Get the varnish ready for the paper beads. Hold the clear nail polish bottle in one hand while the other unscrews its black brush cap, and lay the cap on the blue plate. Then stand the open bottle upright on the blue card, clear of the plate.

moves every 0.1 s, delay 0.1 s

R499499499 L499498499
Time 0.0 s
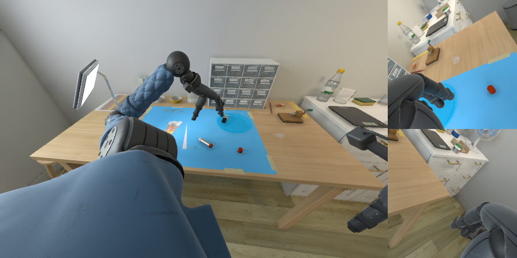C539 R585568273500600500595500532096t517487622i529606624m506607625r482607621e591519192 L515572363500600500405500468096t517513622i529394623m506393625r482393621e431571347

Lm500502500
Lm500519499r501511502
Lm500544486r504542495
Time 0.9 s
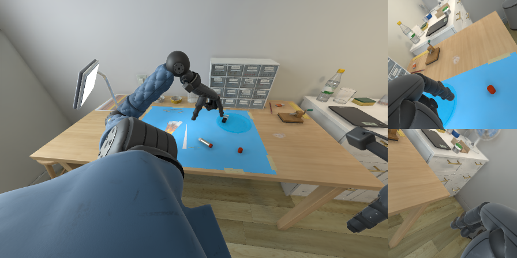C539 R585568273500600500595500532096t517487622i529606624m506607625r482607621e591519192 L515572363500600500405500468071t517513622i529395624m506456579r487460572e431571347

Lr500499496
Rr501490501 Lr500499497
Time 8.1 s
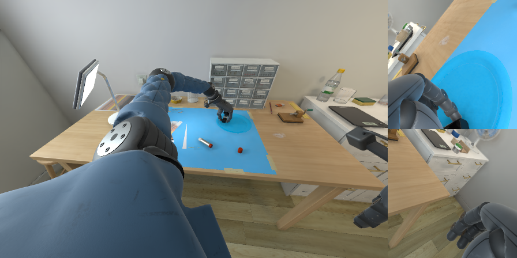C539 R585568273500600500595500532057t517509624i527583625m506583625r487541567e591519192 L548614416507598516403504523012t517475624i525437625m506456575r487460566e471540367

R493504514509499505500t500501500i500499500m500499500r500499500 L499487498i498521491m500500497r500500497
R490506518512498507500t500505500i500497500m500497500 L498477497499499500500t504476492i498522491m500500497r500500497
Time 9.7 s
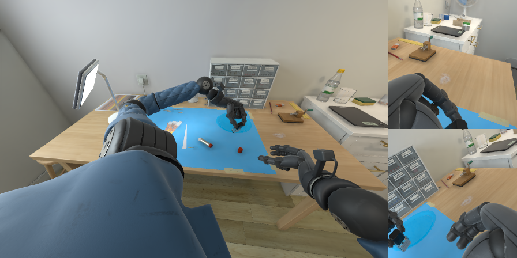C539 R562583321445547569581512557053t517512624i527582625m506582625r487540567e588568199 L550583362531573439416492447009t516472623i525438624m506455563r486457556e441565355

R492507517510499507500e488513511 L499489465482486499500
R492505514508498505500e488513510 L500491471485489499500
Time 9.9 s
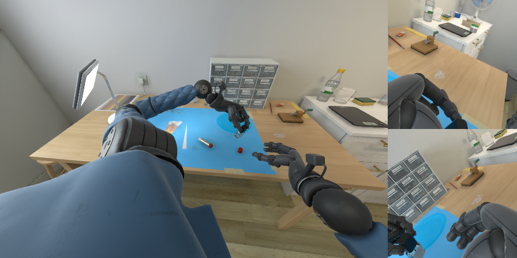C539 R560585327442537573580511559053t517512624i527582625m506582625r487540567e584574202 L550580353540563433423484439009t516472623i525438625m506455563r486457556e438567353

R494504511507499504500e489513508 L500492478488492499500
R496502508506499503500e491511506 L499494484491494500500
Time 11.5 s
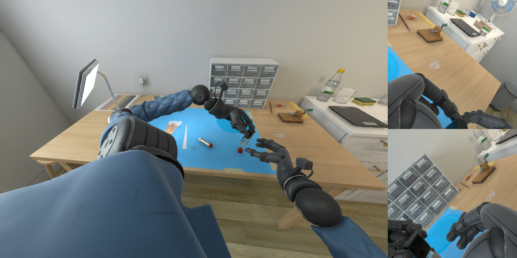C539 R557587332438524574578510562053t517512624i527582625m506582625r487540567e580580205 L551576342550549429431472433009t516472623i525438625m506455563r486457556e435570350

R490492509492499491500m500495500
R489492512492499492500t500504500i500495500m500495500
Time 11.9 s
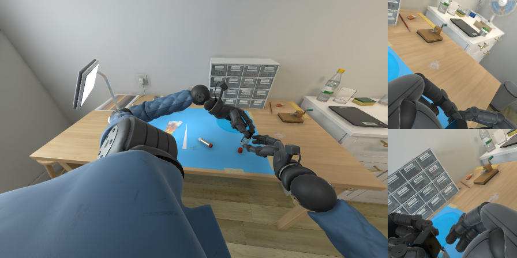C539 R553585336440537571578508562043t517517624i526577625m506576625r487540567e580571211 L551576342550549429431472433009t516472623i525438625m506455563r486457556e435570349

R493497506t500505500i500495500m500495500
R497497502500500500500t500505500i500495500m500495500
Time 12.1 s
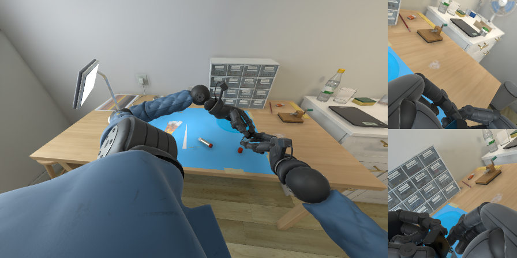C539 R552584339441540570578507562038t517519624i526573625m506573625r487540567e579569214 L551577342550549429432472433009t516472623i525438625m506455563r486457556e435570349

Rt500505500i500495500m500495500
Rt500505500i499494500m500495500
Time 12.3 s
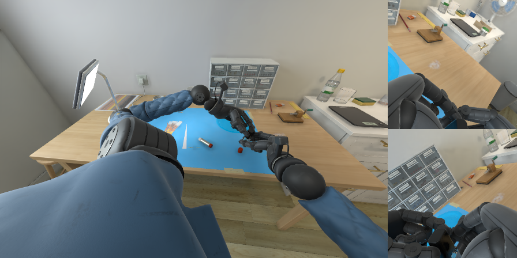C539 R551584339441540570578507562032t517522624i526571625m506570625r487540567e578569215 L551577342550549429432472433009t516472623i525438625m506455563r486457556e435570349

Rt500505500i500500499m500495500
Rt500504499i500497499m500498499
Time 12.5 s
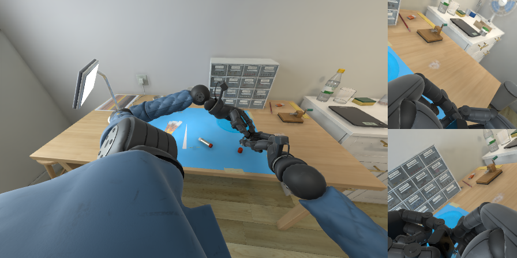C539 R551584339441540570578507562028t517524624i525569625m506568625r487540567e578568215 L551576342550549429431472433009t516472623i525438625m506455563r486457556e435570350

Rt501520494i499489497m500491496r500501498
Rt503534486i498481494m500484492r500500497
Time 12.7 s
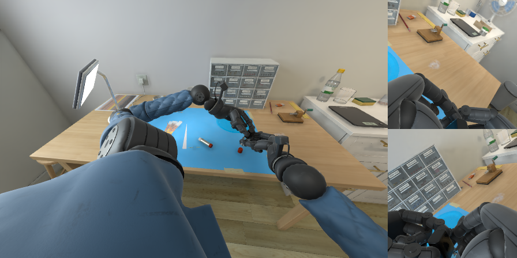C539 R551584339441540570578507562027t517525624i526569624m506567625r487540567e578568215 L551576342550549429431472433009t517472623i525438625m506455563r486457556e435570349

Rt505540482i498478493m500480491
Rr500500497
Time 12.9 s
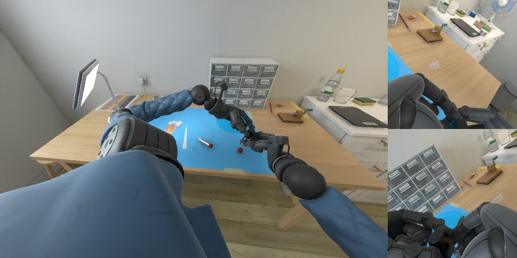C539 R551584339441540570578507562024t517527623i525568624m506567624r487540565e578568215 L551576342550549429432472433009t517472623i525438625m506455563r486457556e435570349

Rt505539482i498478492m500480491r500500497
Rr500500497
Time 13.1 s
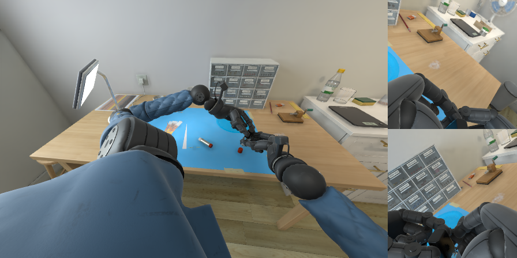C539 R551584339441540570578507562023t517527623i525567625m506566624r487540564e578569215 L551576342550549429432472433009t517472623i525438625m506455563r486457556e435570349

Rr500500497
Lt504485496i499514495
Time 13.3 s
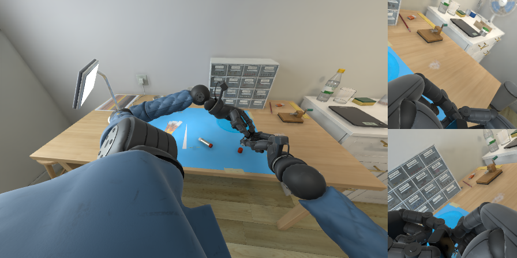C539 R551584339441540570578507562023t517528623i525567625m506567624r487540562e578569215 L551576342550549429432472433009t517472623i525438625m506455563r486457556e435570349

Rr500501497 Lt501498499i500503499
L500498499501500501500t500501500i500499500
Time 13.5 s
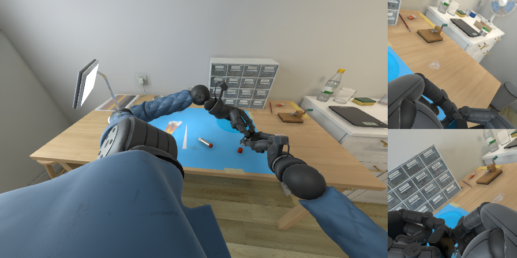C539 R551584339441540570578507562023t517528623i525567625m506567624r487540560e578569215 L551576342550549429432472433009t517472623i525438625m506455563r486457556e435570349

R501500499500501499500 L501498499506501503500t500501500i500499500
R502501499499502498500t506539482m500479491r500501498 L502499498510503506500t500501500i500498500
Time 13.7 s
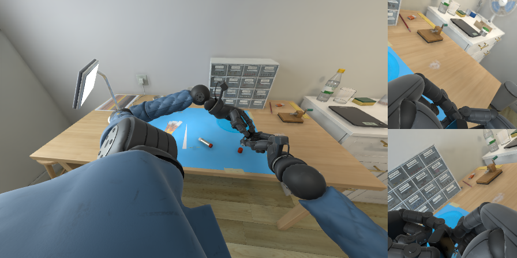C539 R551584339441540570578507562023t516528623i525567625m506567624r487541558e578569215 L551576342550549429432472432012t516474623i525437625m506455563r486457556e435569350

R502502498498502498500 L503499498513504508500t500502500i500498500
R502502498498503497500 L504499498515504510500t501507500i501492500m500501503r500501503
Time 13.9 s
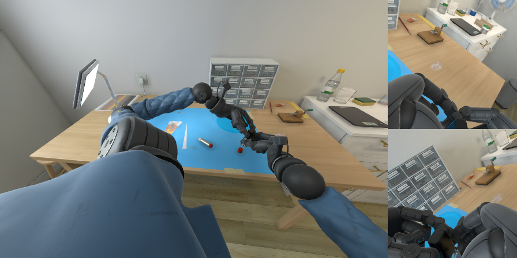C539 R552585339443542570579506561023t516528623i525567625m506567624r487541558e578569215 L551577342547556432432474432013t516475623i525435625m506455563r486457556e436567352

R503502499499503497500 L505499497517504510500t501507500i501491500m500500506r500502506
R503502499499503497500 L505500497518505510500m500500506r500502507
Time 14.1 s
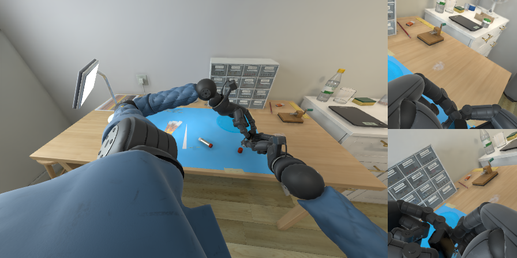C539 R552586339445544571581506559023t516528623i525567625m506567625r487542557e578569215 L552577342540567437431477431016t516477623i525433625m506455564r486457557e440562355

R504502499498504497500 L505500497519505511500t500502500m500500506r500502507
R503502499498503497500 L505500497520505511500i500497500m500500505
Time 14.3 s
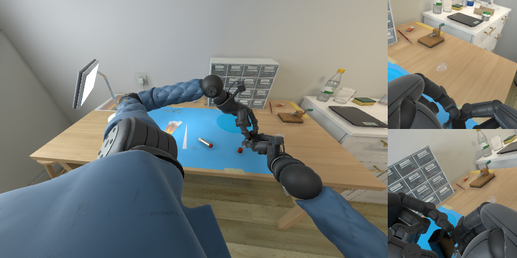C539 R554587339448546572582504557023t516528623i525567625m506567625r487542556e577569215 L553578342532578446430481431023t517481623i526428625m506455568r487459561e444557359

R503502499498503497500 L505500497521505510500i500499500m500501505r500500503
R503502498498503497500 L505501496520505510500
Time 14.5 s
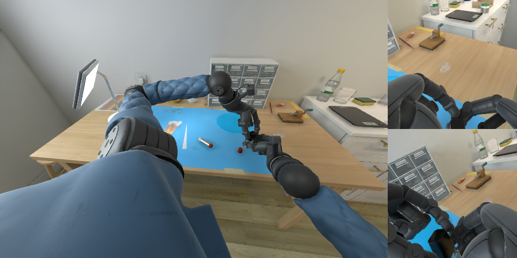C539 R554587340450548572583504555023t516528623i525567625m506567625r487542556e577569216 L554579342523588457429485431024t517482623i526426625m506456571r487460565e450551362

R503502498498503497500 L505501496519507509500r500500501
R503502499498503497500 L505501496518512508500
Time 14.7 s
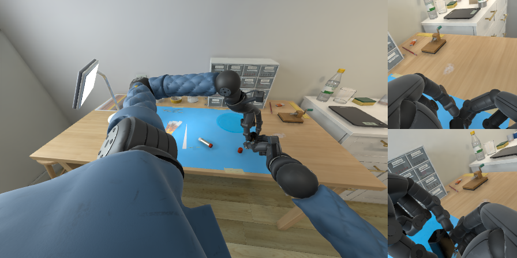C539 R555588339453550573585503553023t516528623i525567625m506567625r487542556e577569216 L555579342515595471428490432024t517482623i526425625m506456574r487460566e455545364

R503501499499503497500 L504501496517520506500
R502501499499503498500 L504501497515527503500
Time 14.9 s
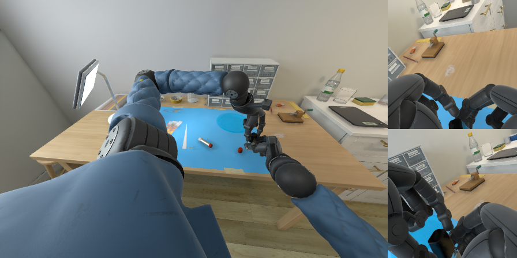C539 R556589340456553573586502551023t516528623i525567625m506567625r487542556e576569217 L556580342507598483423495437024t517482623i526425625m506456575r487460566e461540365

L503501497510531501500
R499499500500500499500 L501500497506534501500
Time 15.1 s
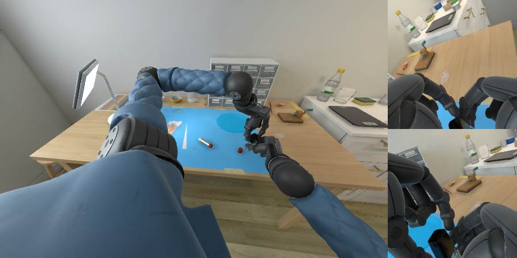C539 R557590339459554573587501549023t516528623i525567625m506567625r487542556e576570217 L557581342501600495412499453025t517482623i526425625m506456575r487460567e462538365

L501500497503537500500i500500501
L501499498500539499500
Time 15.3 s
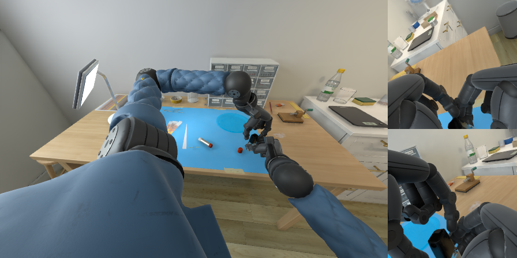C539 R558591339459554574588501548023t516528623i525567625m506567625r487542556e576570217 L557581342499600500403499477023t517482623i526427624m506456575r487460567e460540365

L501499498499540500500
L501499498500541500500
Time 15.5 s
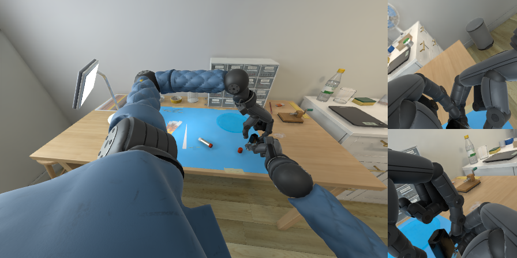C539 R557591340459554574588500548023t516528623i525567625m506567625r487542556e576570217 L557581342500600500400500506023t517482623i526428625m506456575r487460567e459541365

L501498498501541499500i500498500
L500498498500541499500i500498500e523485503
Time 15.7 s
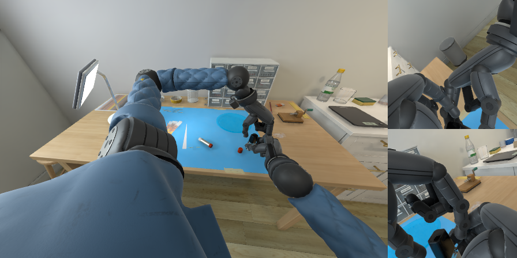C539 R557590340459554574587500549023t516528623i525567625m506567625r487542556e576570217 L558581342499600500407500536023t517482623i526427625m506456575r487460567e461540365

Re500495501 L500498497500543500500i500499500
L500498497500545500500e537482502
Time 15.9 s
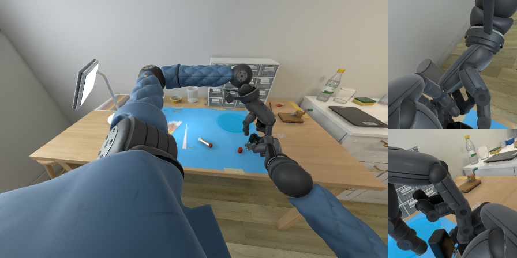C539 R557590340459554573587500549023t516528623i525567625m506567625r487542556e576570217 L558581341500600500422500563024t517482623i526426625m506456575r487460567e465536366

Rt507539482m500479490r500501500 L500497496500545500500
L499500496500545500500
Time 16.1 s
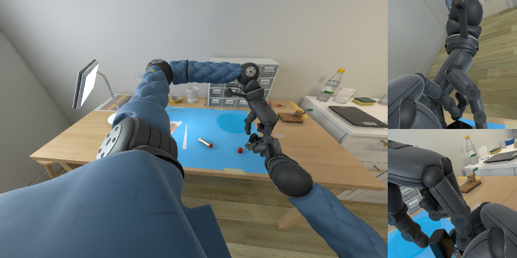C539 R557590340459554574587500549023t516528623i525567625m506567625r487542556e576569217 L558581341500600500447500585024t517482623i526425625m506456575r487460567e472532366

L499498497500544499500i500501499
L498498497500542500500
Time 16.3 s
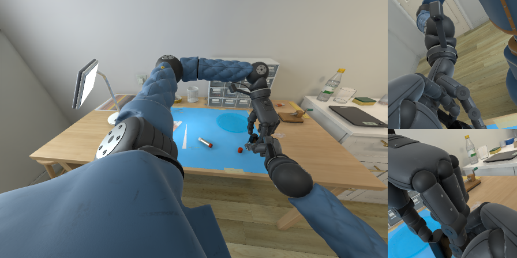C539 R557590340459554573587500549023t517528623i525567625m506566624r486543556e576569217 L558581341500600500479500598024t517482623i526425625m506456575r487460567e481529366

L499498497501539500500
L499499497501537500500
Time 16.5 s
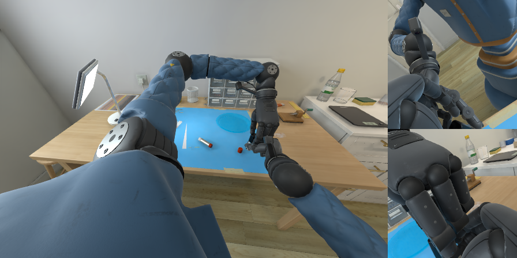C539 R557590340459554573587500549023t517527623i525567625m506566624r486543556e576569217 L558581340500600499511501599024t517482623i526426625m506456575r487460567e489526364

L498499498500535500500
L498499498500531500500e525492490
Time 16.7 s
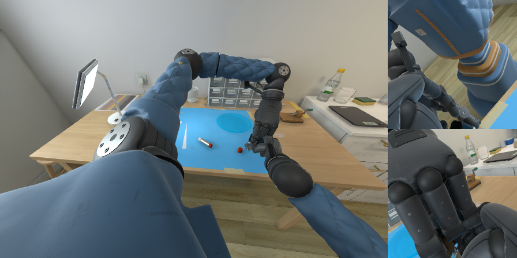C539 R557590340459554573587500549023t517527623i525567625m506566624r486543556e576569217 L558581340500600500538500592024t517482623i526426624m506456575r487460567e496525363

L499498498500527500500e522488489
L499498498501523500500
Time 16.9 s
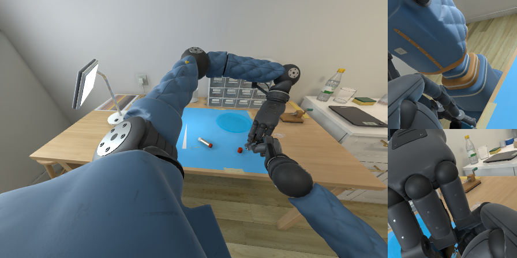C539 R557590340459554573587500549023t517527623i525567625m506566624r486543556e576569217 L557581340500600499560501580024t517482623i526426624m506456575r487460567e501523361

L499498499501513499500
hold
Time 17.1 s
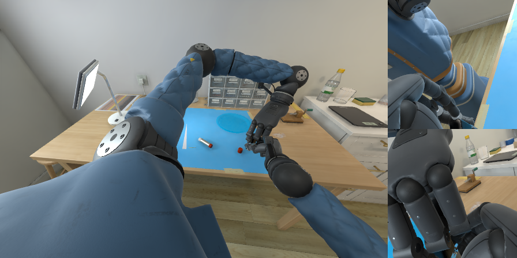C539 R557591340459554573587500549023t517527623i525567625m506566624r486543556e576569217 L558581340500600500573500568024t517482623i526426624m506456575r487460567e505521359

L499499499500500500500
hold
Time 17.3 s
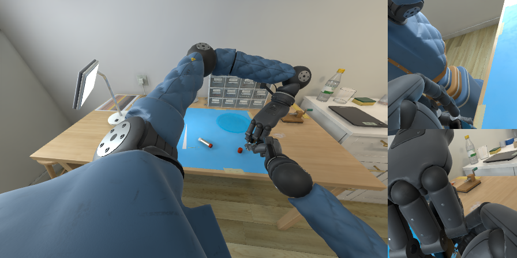C539 R557591340459554573587500549023t517527623i525567625m506566624r486543556e576569217 L557581340500600500575500566024t517482623i526426624m506456575r487460567e505521359

Lt500498500i500501500
L498498499t500496500i500504500
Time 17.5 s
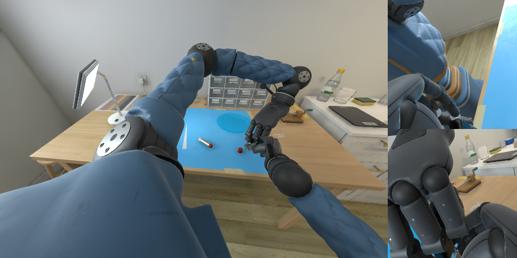C539 R557591340459554573587500549023t517527623i525567625m506566624r486543556e576569217 L558581340500600500575500566024t517482623i526426624m506456575r487460567e505521359

L497498499
Lt500496500
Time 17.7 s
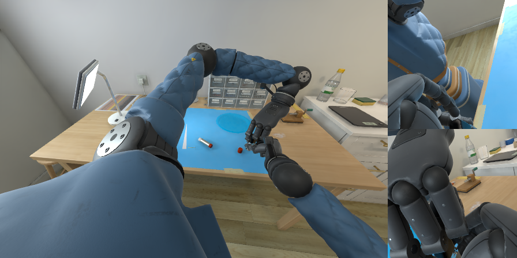C539 R557591340459554573587500549023t517527623i525567625m506566624r486543556e576569217 L557581340500600500575500566022t517481623i526427624m506456575r487460567e505521359

Lt500497500i500503500
L499499498t500497500i500503500
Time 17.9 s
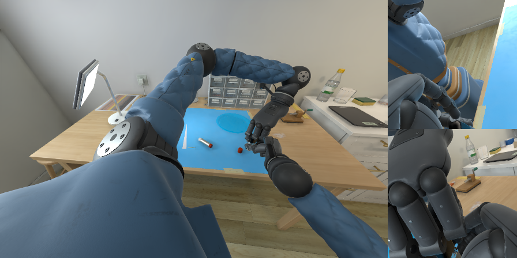C539 R557591340459554573587500549023t517527623i525567625m506566624r486543556e576569217 L557581340500600500575500566018t517478623i526430624m506456575r487460567e505521359

Lt500497500i500503500
Lt500501500i500503500
Li500503500
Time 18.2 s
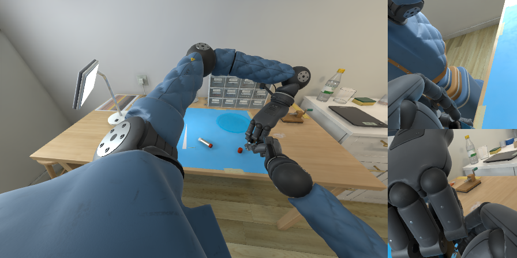C539 R557591340459554573587500549023t517527623i525567624m506566624r486543556e576569217 L557581340500600500575500566015t517477623i525433624m506456575r487460567e505521359

L499498499i500503500
Lt500501500i500503500
L499498499500496500500i500503500
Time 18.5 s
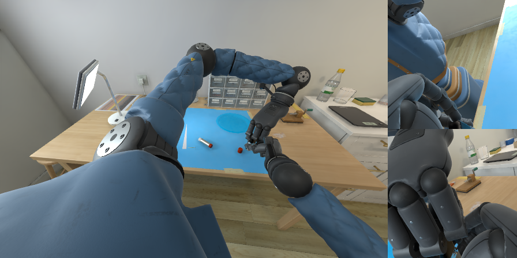C539 R557591340459554573587500549023t517527623i525567624m506566624r486543556e576569217 L557581340500600500575500566016t517478623i525435624m506456575r487460567e505521359

L499498499500492500500i500503500
L500498499500487500500i500503500
